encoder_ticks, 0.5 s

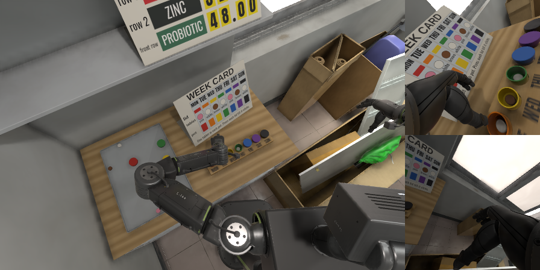R joints 158 81 -128 128 89 -81 45, 419 -314 371, 0 0 -100, 100 0 0, 81, tips 13 -10 103, 18 89 104, 3 90 105, -11 90 102, -24 88 86. L joints 86 61 -115 129 29 -61 87, 447 199 82, 0 -1 -100, -100 6 0, 64, tips 13 -1 104, 20 -78 106, 5 -78 105, -8 -34 54, -18 -33 49. Torso joints 734. Base. Camera 122 282 1009, 39 0 -92, -6 -100 -3
3843,2970,587,3500,3059,1128,2562,81,13,-10,103,18,89,104,3,90,105,-11,90,102,-24,88,86,3029,2744,737,3519,2382,1354,3034,64,13,-1,104,20,-78,106,5,-78,105,-8,-34,54,-18,-33,49,734,0,0,2048

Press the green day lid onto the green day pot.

3841,2969,586,3500,3056,1129,2563,81,13,-10,103,18,89,104,3,90,105,-11,90,102,-24,88,86,3058,3004,705,3496,2412,1478,2895,65,13,-1,105,20,-78,106,5,-78,105,-9,-34,55,-18,-33,50,735,0,0,2048
